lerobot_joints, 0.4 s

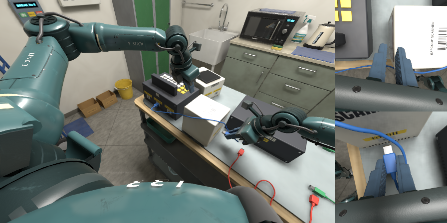R joints 88 32 -107 95 -85 42 -16, 497 -33 95, 14 48 -86, 97 -26 1, 17. L joints 107 48 -104 103 -90 65 28, 529 180 234, 34 -19 -92, -47 -88 0, 14. Torso joints 479. Base. Head 30 45. Camera 100 40 540, 61 35 -71, 50 -87 0
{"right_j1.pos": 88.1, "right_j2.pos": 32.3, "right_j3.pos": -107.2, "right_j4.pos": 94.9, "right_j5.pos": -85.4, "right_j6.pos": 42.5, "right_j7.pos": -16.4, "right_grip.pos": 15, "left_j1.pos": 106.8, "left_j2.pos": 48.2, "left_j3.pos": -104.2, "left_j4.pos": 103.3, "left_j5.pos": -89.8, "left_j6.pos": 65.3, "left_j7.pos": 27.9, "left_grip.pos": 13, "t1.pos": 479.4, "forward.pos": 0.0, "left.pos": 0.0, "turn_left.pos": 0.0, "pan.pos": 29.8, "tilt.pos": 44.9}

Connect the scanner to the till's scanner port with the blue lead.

{"right_j1.pos": 87.9, "right_j2.pos": 31.9, "right_j3.pos": -107.3, "right_j4.pos": 94.6, "right_j5.pos": -85.7, "right_j6.pos": 42.3, "right_j7.pos": -16.1, "right_grip.pos": 7, "left_j1.pos": 103.8, "left_j2.pos": 39.1, "left_j3.pos": -104.0, "left_j4.pos": 99.6, "left_j5.pos": -90.1, "left_j6.pos": 64.7, "left_j7.pos": 29.3, "left_grip.pos": 13, "t1.pos": 479.4, "forward.pos": 0.0, "left.pos": 0.0, "turn_left.pos": 0.0, "pan.pos": 29.7, "tilt.pos": 44.9}
